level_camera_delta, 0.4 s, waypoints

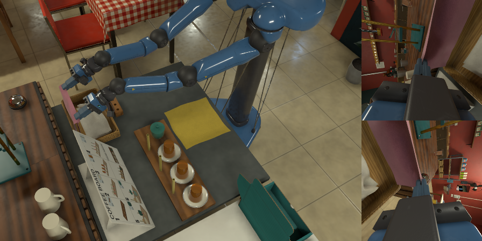R -513 1144 1027, -80 44 -42, -39 -90 -20, 2. L -420 1144 855, -79 43 -43, 38 90 21, 2. Base. Camera 2130, 2 81 59, 100 -3 0

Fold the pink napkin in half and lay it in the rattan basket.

R503503502501499499498 L503503501501500499498 B500500500
